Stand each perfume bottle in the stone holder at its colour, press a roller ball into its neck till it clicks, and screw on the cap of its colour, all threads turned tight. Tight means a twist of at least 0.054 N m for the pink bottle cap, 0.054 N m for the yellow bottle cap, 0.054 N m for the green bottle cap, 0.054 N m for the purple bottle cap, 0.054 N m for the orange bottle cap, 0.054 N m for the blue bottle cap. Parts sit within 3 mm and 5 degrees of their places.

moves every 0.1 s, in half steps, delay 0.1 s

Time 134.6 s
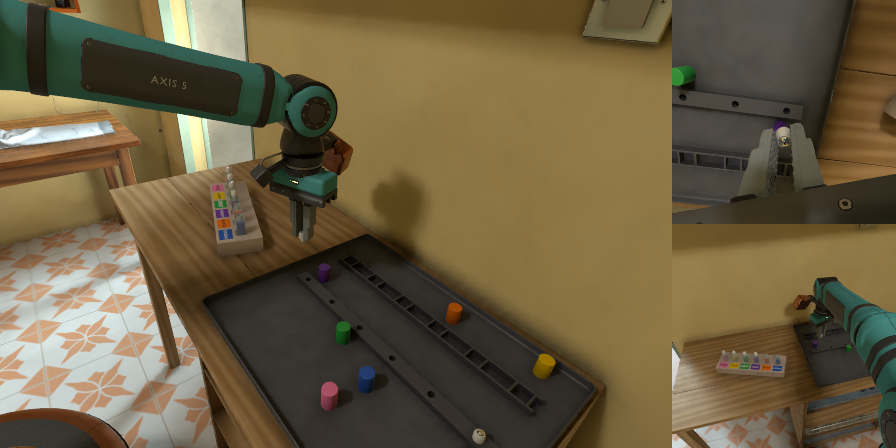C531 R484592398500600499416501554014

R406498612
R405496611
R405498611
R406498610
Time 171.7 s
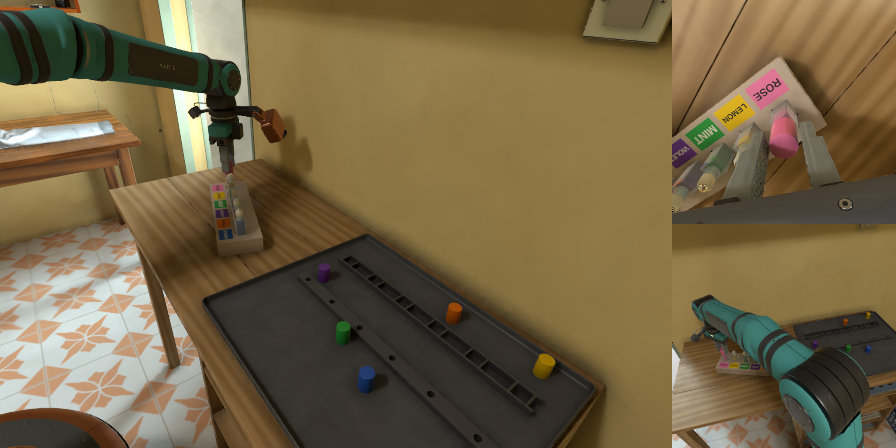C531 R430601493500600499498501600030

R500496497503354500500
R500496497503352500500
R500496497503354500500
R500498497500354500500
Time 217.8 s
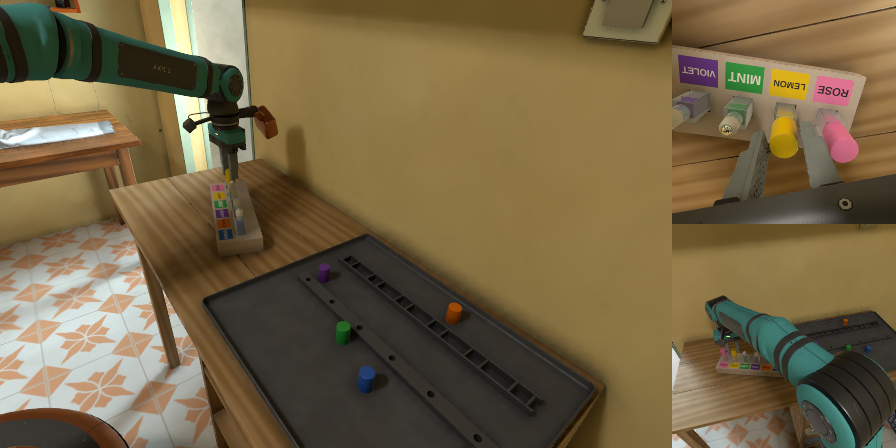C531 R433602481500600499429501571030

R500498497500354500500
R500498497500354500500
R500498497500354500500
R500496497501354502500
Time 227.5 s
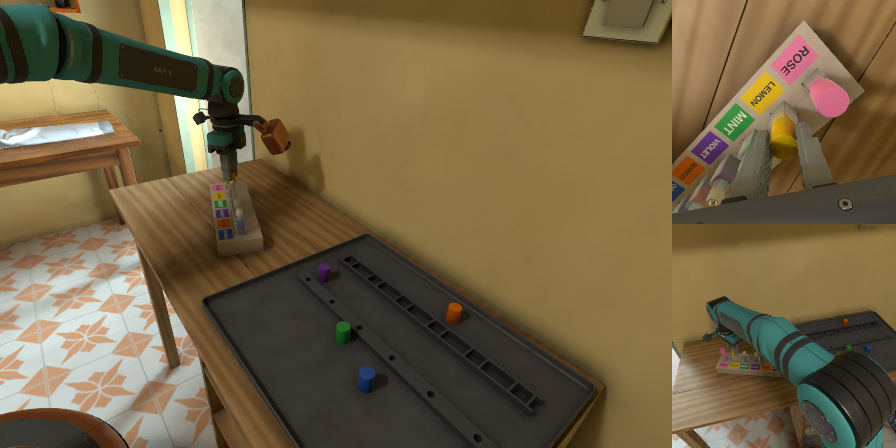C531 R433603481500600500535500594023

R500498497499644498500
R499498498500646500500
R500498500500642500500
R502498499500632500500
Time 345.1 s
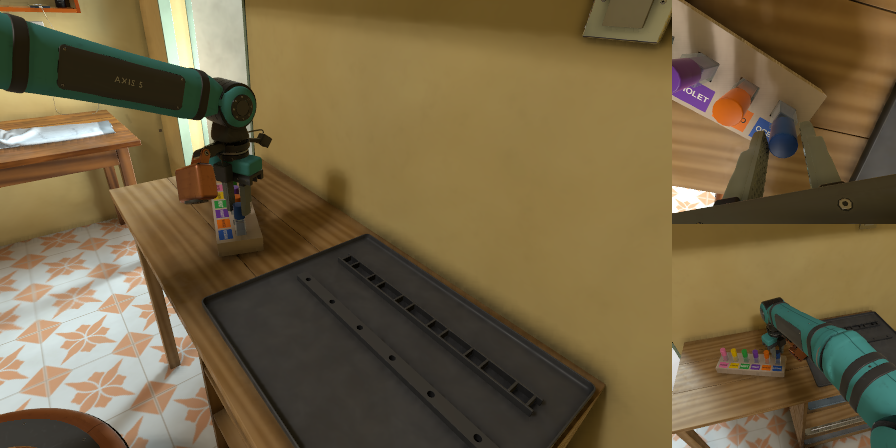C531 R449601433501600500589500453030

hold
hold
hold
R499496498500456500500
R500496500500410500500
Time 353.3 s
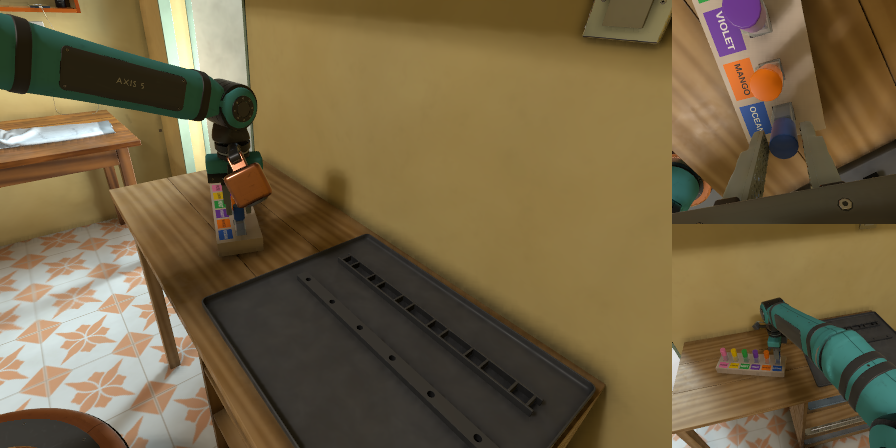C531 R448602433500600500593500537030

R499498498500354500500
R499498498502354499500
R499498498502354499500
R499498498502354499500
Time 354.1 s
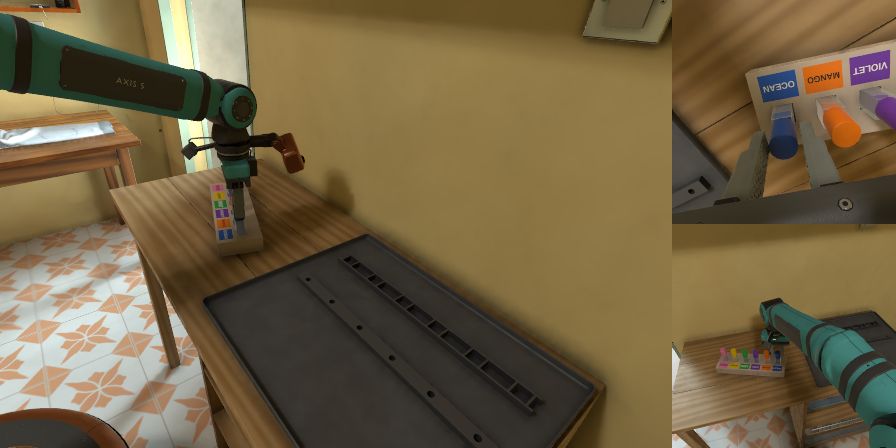C531 R448602433500600499457501590030

R500496497501354502500
R500498500501354502500
R500498500500354500500
R499498498500354500500
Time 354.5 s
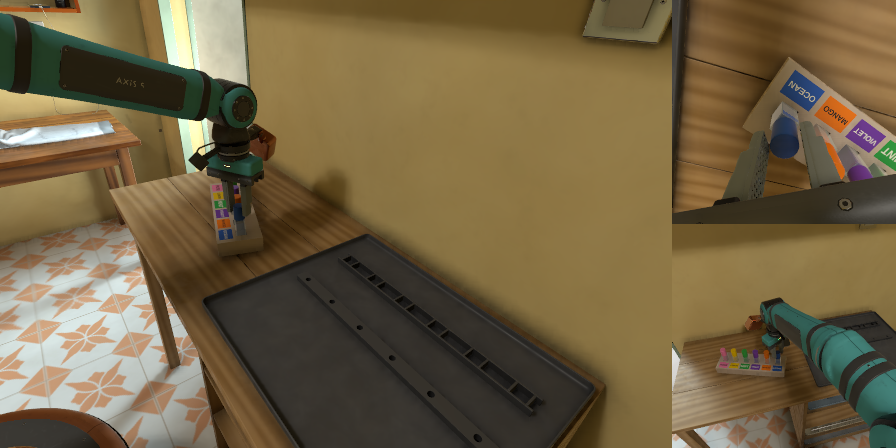C531 R449602433500600500405500531030

R499498498500354500500
R499498498501354502500
R499498498501354502500
R499498498500354500500
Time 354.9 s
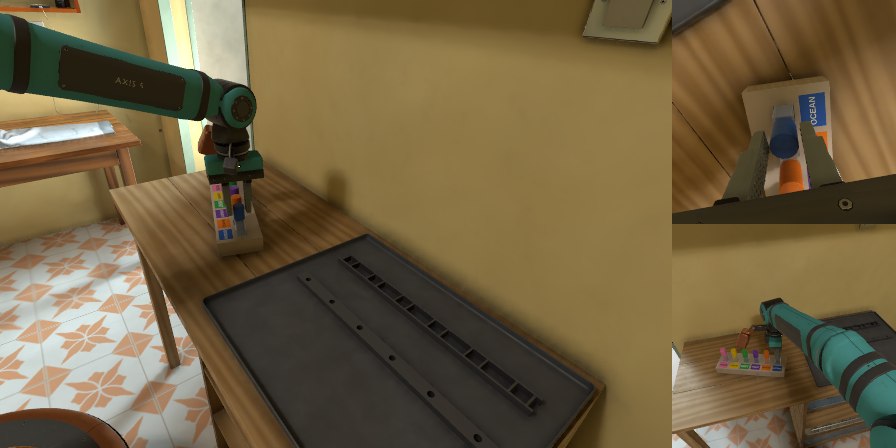C531 R449602433500600500412500452030

R499498498500354500500
R499498498500354500500
R499498498498354501500
R499498498498358501500
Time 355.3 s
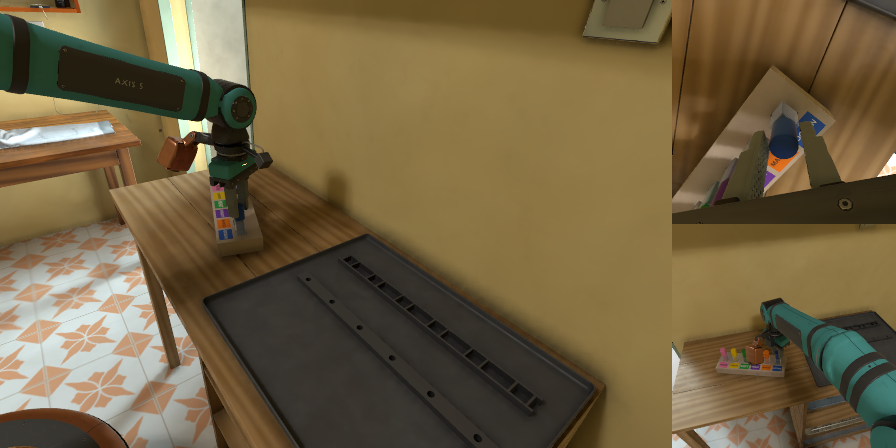C531 R448602433500600501475501403030

R500498500499366498500
R500498500500390500500
R499498498500418500490
R499498498500448500500
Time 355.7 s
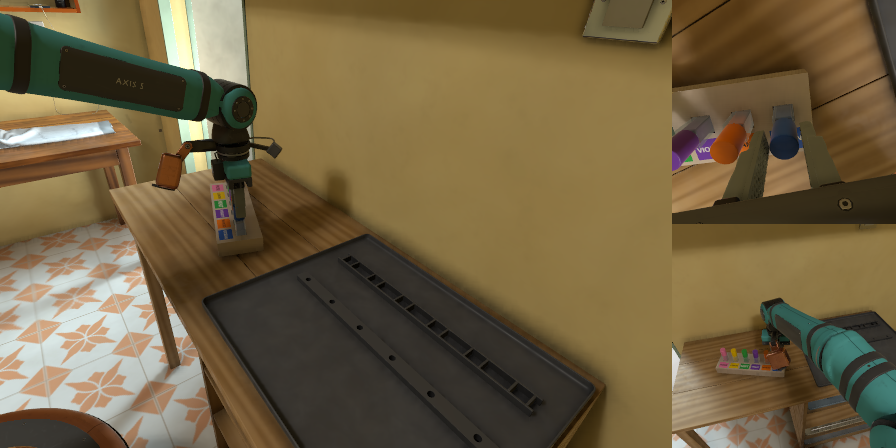C531 R449602433500600500544500410030

hold
R499498498499490498494
hold
hold
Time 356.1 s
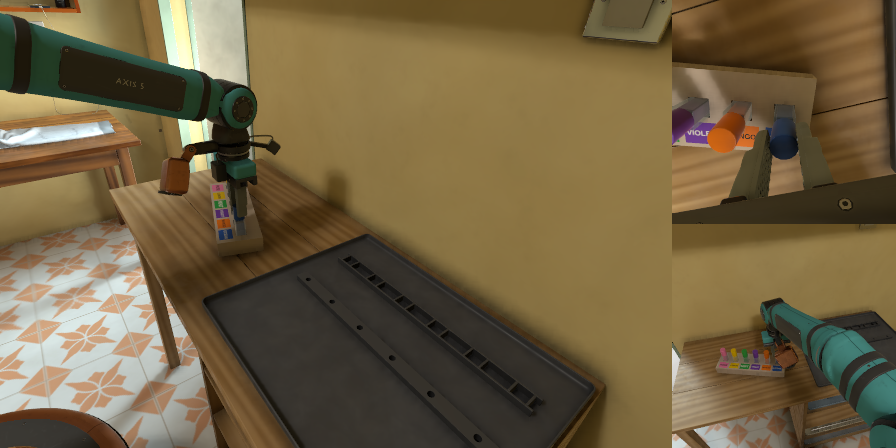C531 R448602433500600500558500419023

R500498497500508500500
R500498497500544500500
R500498497500588500500
R499498498500624500500
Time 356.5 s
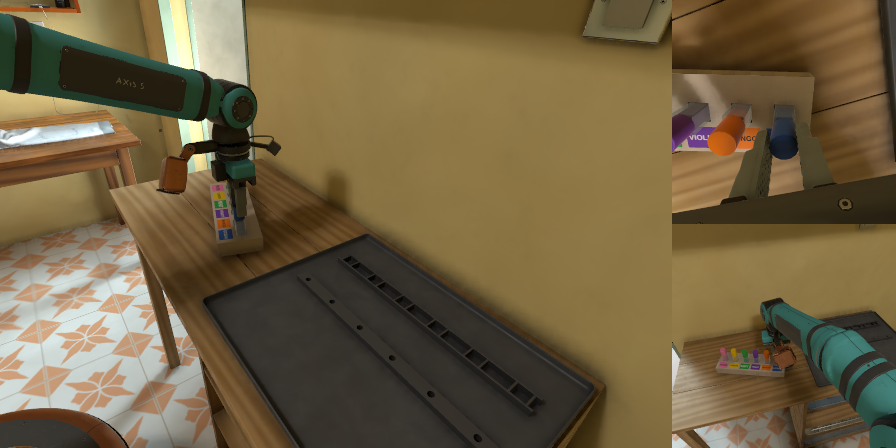C531 R449602433500600500549500413023

R499498498500640500500
R499498498500644500500
R499498498500646500500
R499498498500646500500
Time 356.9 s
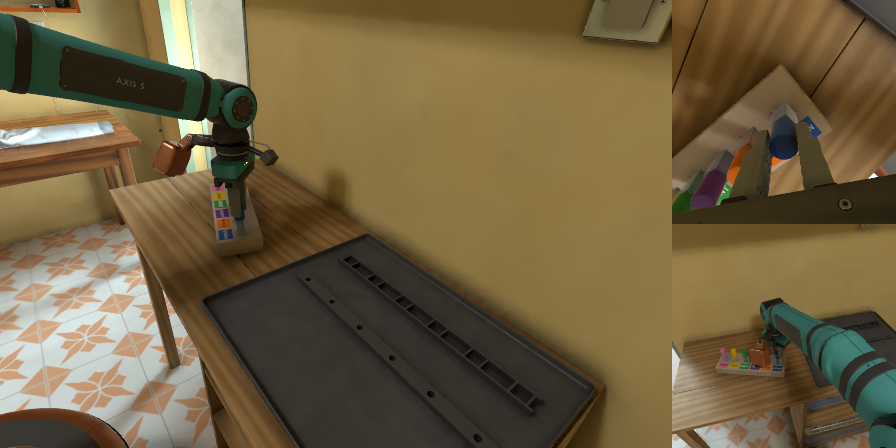C531 R449602433500600500475500403023

R499498498500646500500
R499498498500646500500
R499498498502646499500
R499498498502646499500
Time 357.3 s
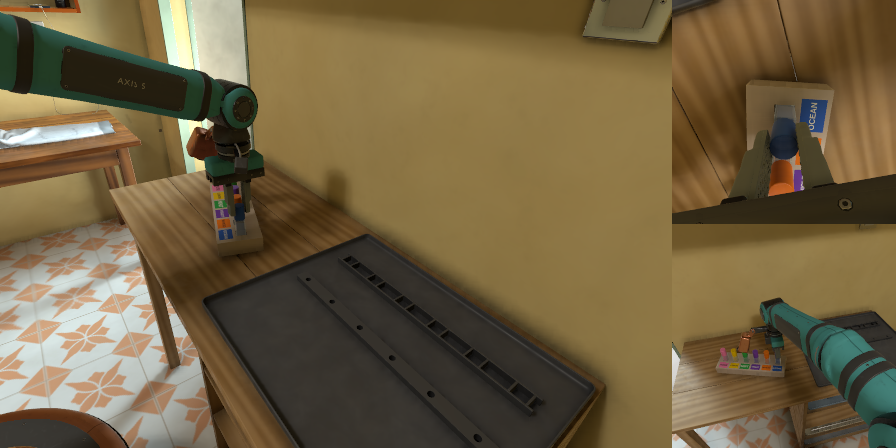C531 R449602433500600499412499452023

R499498498502646499500
R499498498502646499500
R499498498500646500500
R499498498500646500500
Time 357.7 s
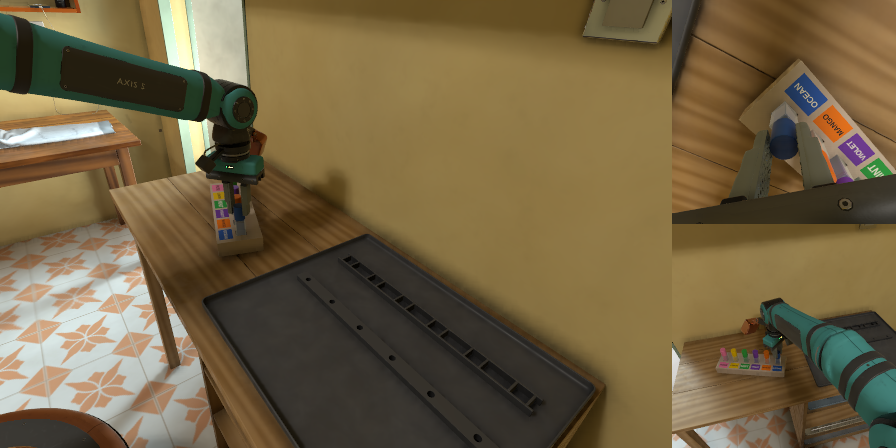C531 R449602433500600500405500531023

R499498498500646500500
R499498498499646498500
R499498498499646498500
R499498498499646498500
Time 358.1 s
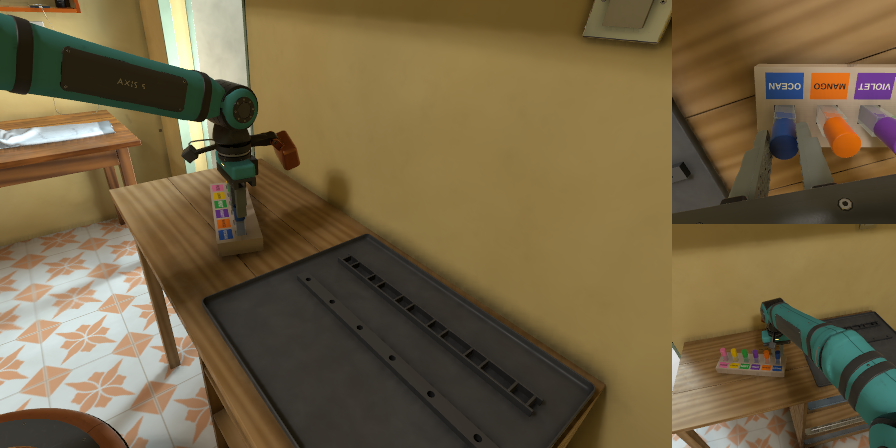C531 R449602433499600500457500590023

R499498498499646498500
R499498498499646498500
R499498498499646498500
R500498497499646498500
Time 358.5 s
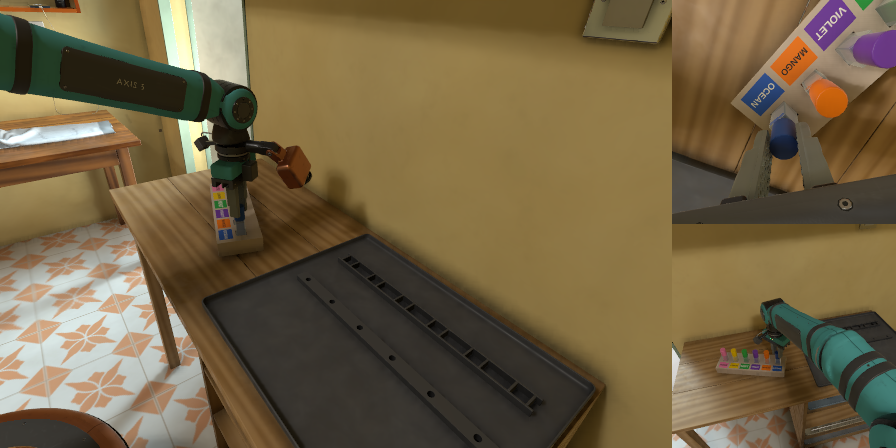C531 R448602433500600500536500593023

R500498497500646500500
R500498497500646500500
R499500498500646500500
R499500498497642500500
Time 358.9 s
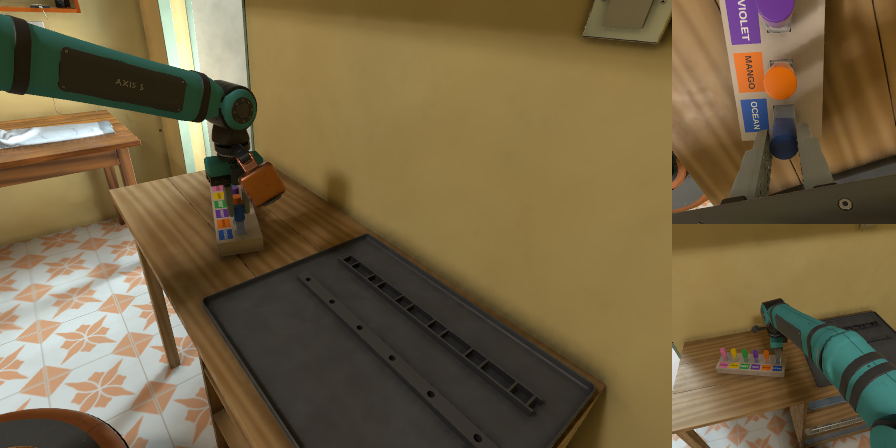C531 R448602433500600501593500537023

R500500500497632500500
R502500499498610501500
R500498497500584500510
R500498497500552500507
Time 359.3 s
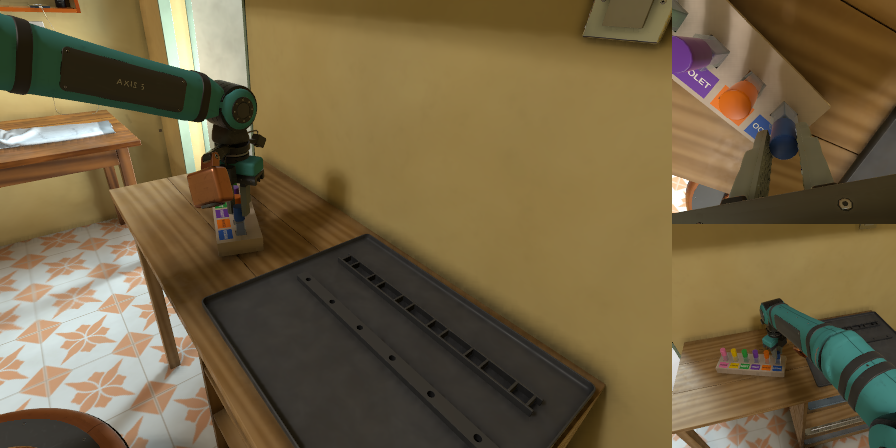C531 R448603434500600500595500468025

R499498498500528500500
hold
hold
hold
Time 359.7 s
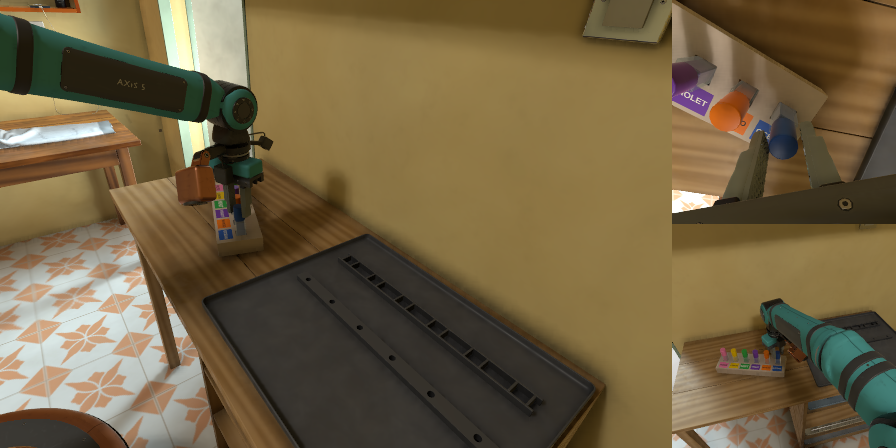C531 R449603433500600500588500452030

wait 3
R499498498500454500500
R499498498500410500500
R499498498500374500500
R499498498500360500500
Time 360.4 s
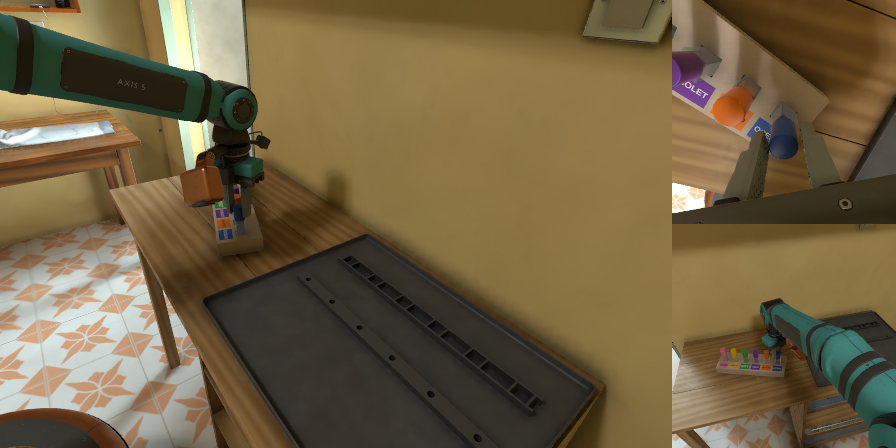C531 R449603433500600500595500469030

R499498498502356499500
R499498498502356499500
R499498498502356499500
R499496498500356500500
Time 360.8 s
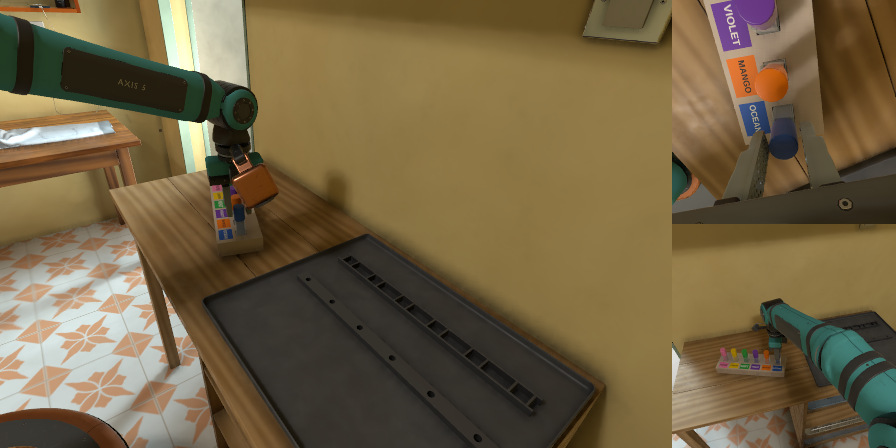C531 R449603433500600500589500546030

R499498498500356500500
R499498498500356500500
R499498498502356499500
R499498498502356499500
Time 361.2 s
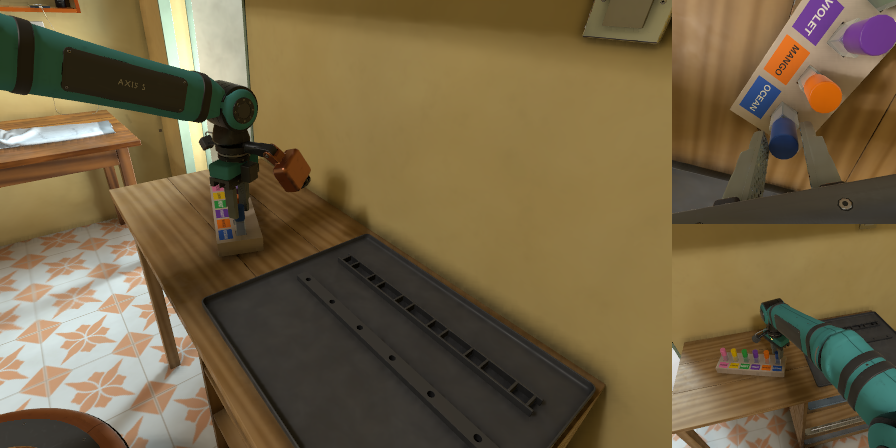C531 R449603433500600500529501596030

R499496498502356499500
R499498498500356500500
R500498497500356500500
R500498497500360500500
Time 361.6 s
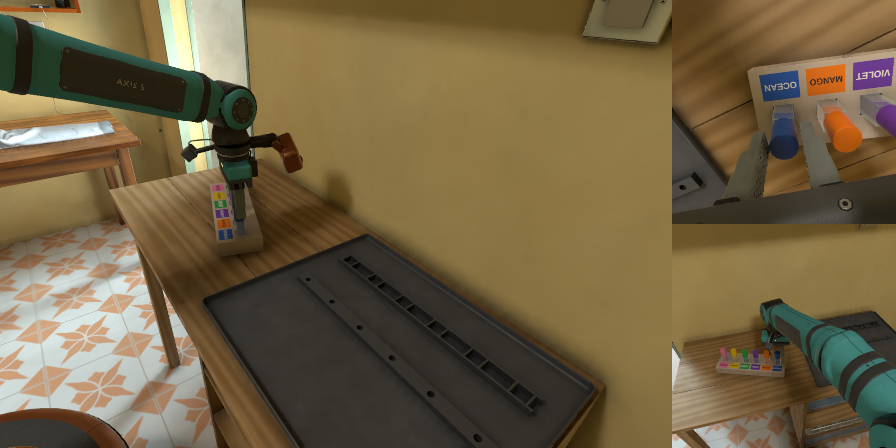C531 R448603433500600500451500587030

R499498498501370502500
R499496498501392502500
R499498498501418502490
R499498498500448500500
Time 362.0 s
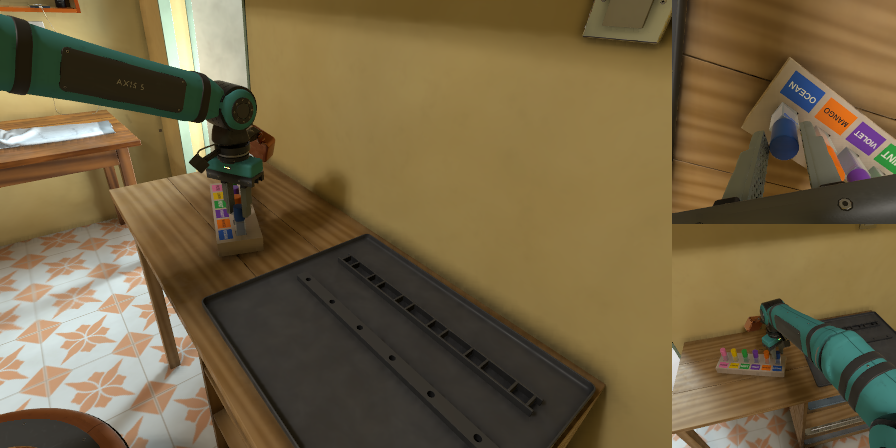C531 R448603433500600500405500532030

R499498498
R499498498500490500494
hold
hold
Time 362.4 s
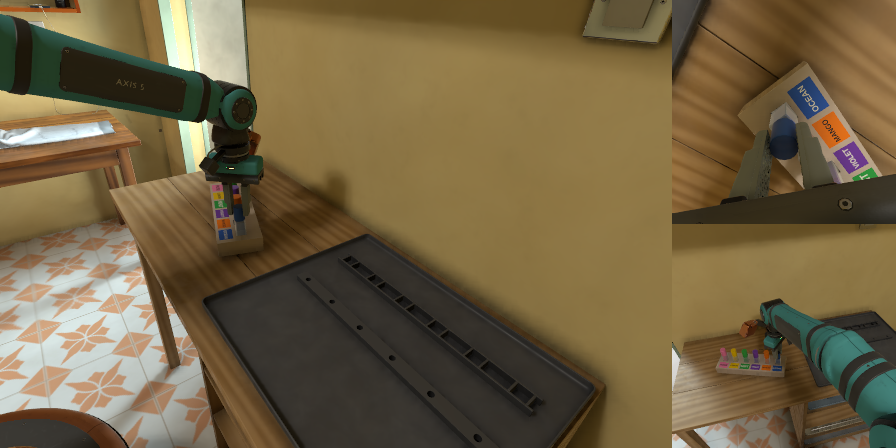C531 R448603433500600500400500510023

hold
R499498498500544500500
R499498498500590500500
R499498498500626500500
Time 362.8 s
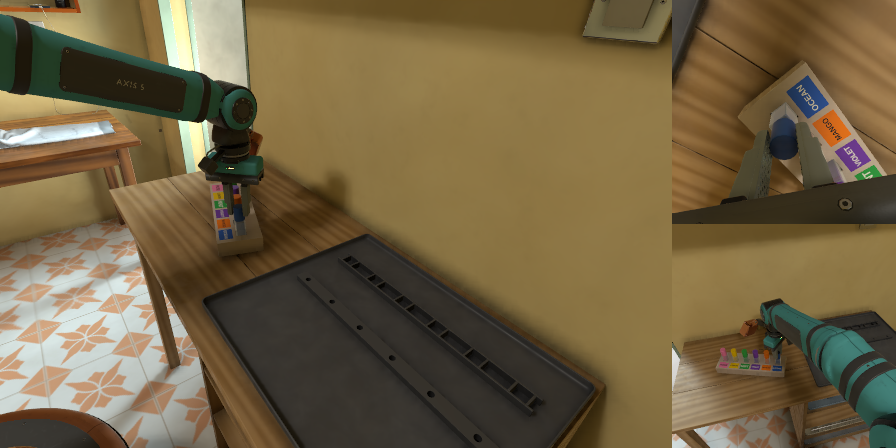C531 R448603433500600500402500520023

R499498498500638500500
R499498498500642500500
R499498498499644498500
R499498498499644498500
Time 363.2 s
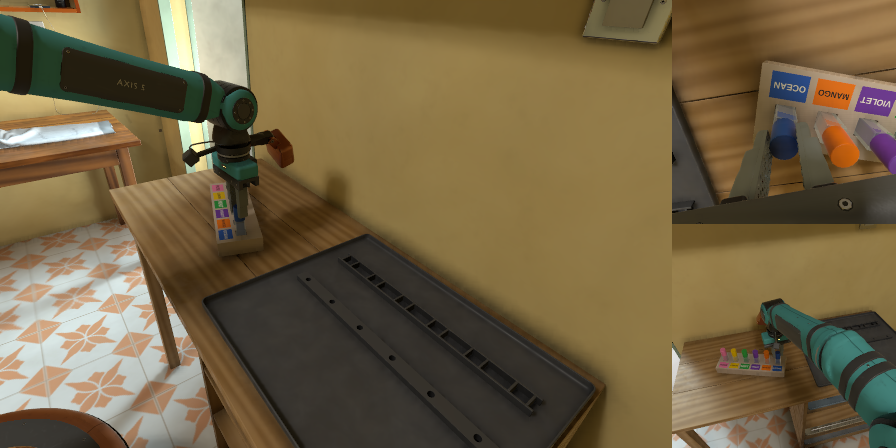C531 R448603433500600500443500582023

R499498498499644498500
R499498498500644500500
R500498497500644500500
R500498497500644500500
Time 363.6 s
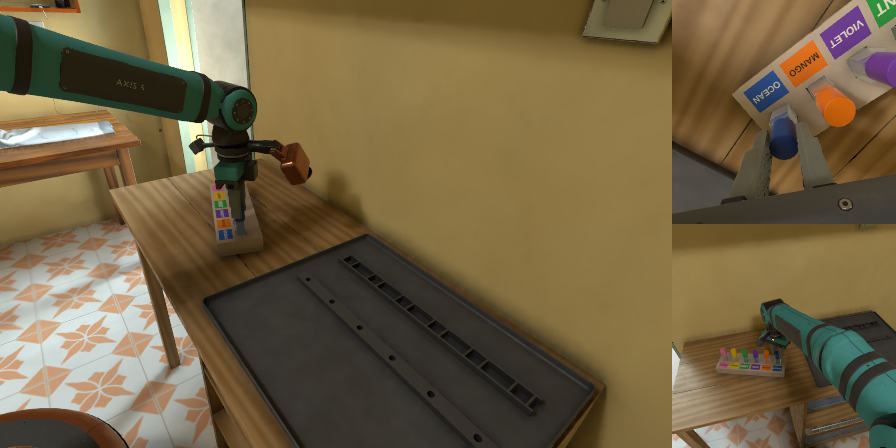C531 R448603433500600500519500598023

R502498499499644498500
R500498500497644500500
R499498498497646500500
R497498500500646500500
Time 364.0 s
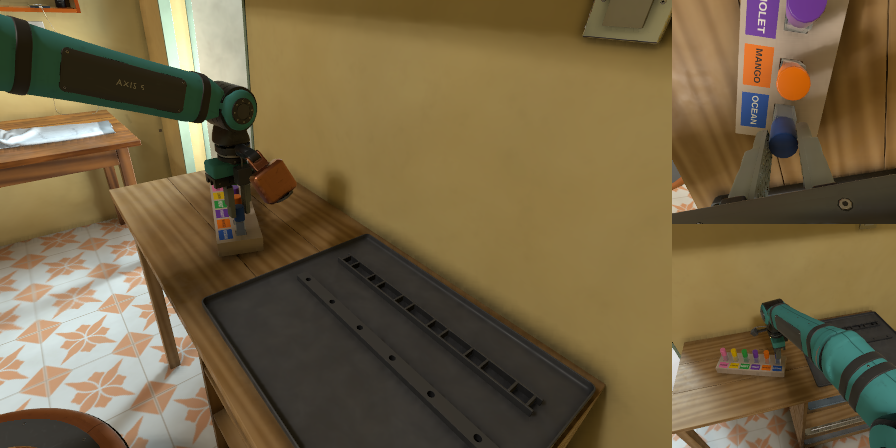C531 R449603433500600500584500555024

R499498498500640500500
R499498498500632500500
R500498500500610500500
R500498500500584500510
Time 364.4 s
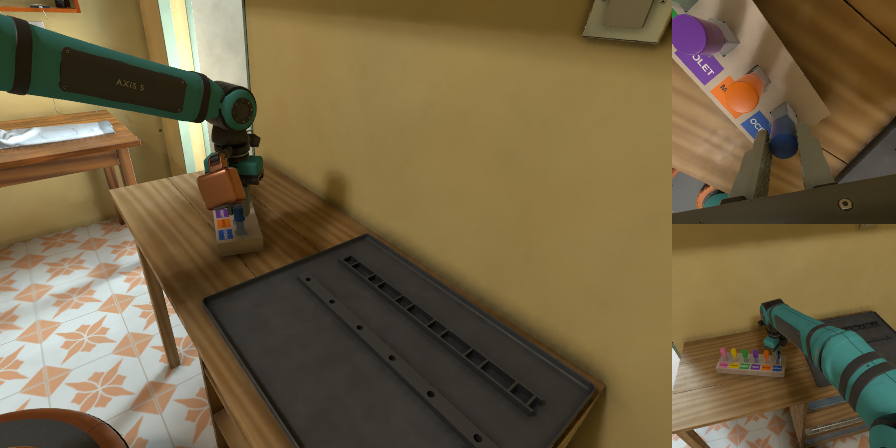C531 R448603433500600500598500482024

R500498500500554500500
hold
hold
hold
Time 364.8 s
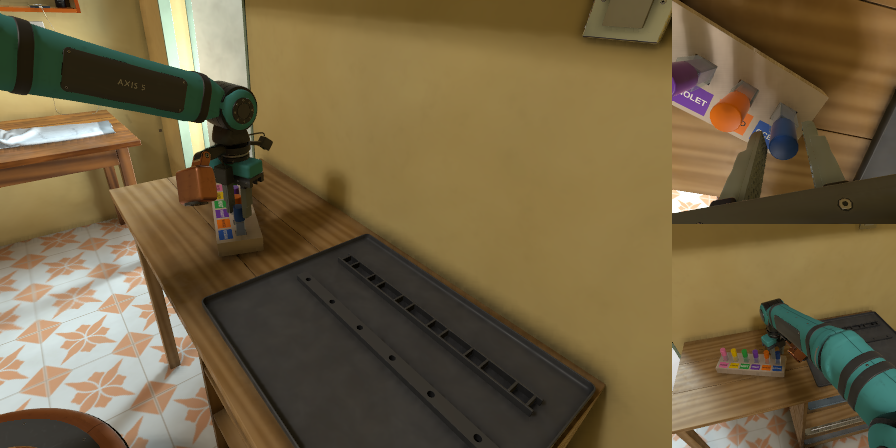C531 R449603434500600499588500453034

hold
R499496498
R499480498
R499462498
R499436498
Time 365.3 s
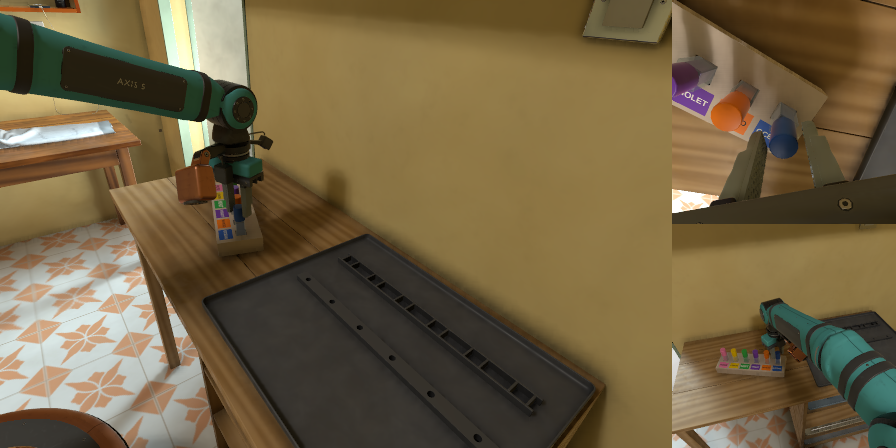C531 R449602434500600499588500452034

R499416498
R499404498
R497402497
R497412497
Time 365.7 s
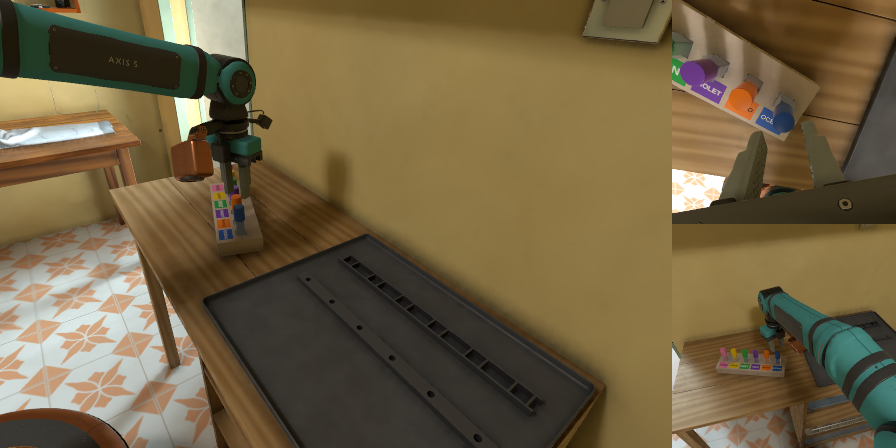C531 R449589433500600499588500453034

R499428498
R499452498
hold
hold
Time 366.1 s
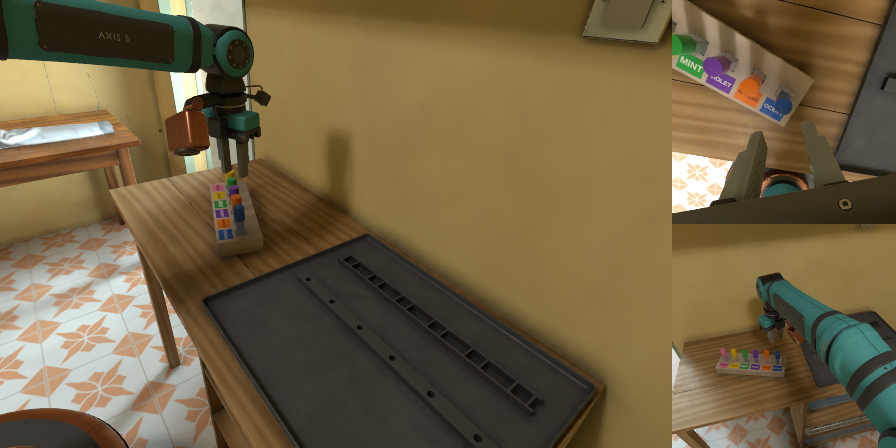C531 R448578433500600500588500453034

hold
hold
hold
hold
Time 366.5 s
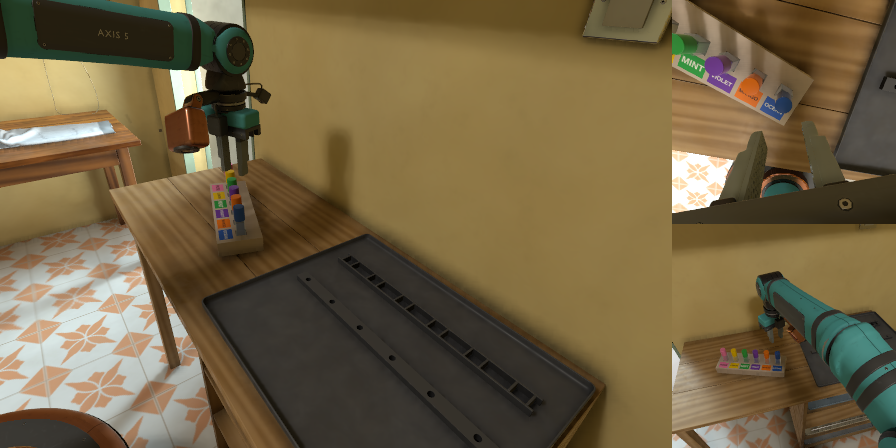C531 R448578433500600499588500453034

hold
hold
hold
hold
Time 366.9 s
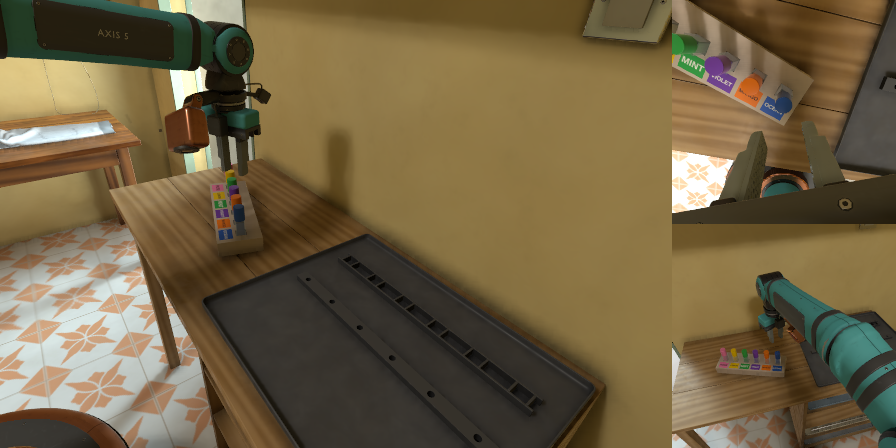C531 R448578433500600500588500453034

done
